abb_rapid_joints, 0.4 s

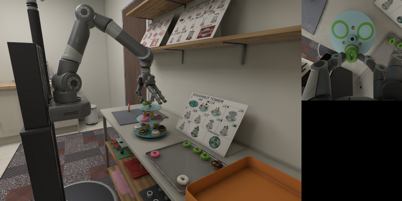R joints -31 18 -51 118 2 61 15, 494 -114 1004, 1 0 -100, 47 -88 0, 33, tips 0 -29 176, 30 120 161, 0 27 178, -30 122 159. Torso joints 741. Base. Camera 52 -991 1246, 46 85 -24, 88 -48 0
MoveAbsJ [-30.5,18.0,-51.4,117.7,1.6,60.6,15.0], vmax, fine, tool0;
g_MoveTo 33.3;
Set_thumb [0.0,-29.4,175.6];
Set_index [30.3,119.7,161.5];
Set_middle [0.0,27.2,178.1];
Set_ring [-30.3,122.1,159.1];
Set_torso [740.8];
Set_base [0.0,0.0,0.0];

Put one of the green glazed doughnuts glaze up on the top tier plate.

MoveAbsJ [-28.7,20.2,-49.8,118.9,5.1,57.4,13.7], vmax, fine, tool0;
g_MoveTo 30.9;
Set_thumb [0.0,-29.1,175.5];
Set_index [30.3,122.3,159.0];
Set_middle [0.0,25.9,177.5];
Set_ring [-30.3,121.8,159.4];
